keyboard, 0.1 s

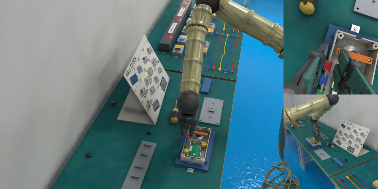R 208 1034 1182, 11 92 38, 96 1 -28, 22. Base. Camera 1105, 0 58 81, 100 0 0

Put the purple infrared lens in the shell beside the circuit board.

> r11
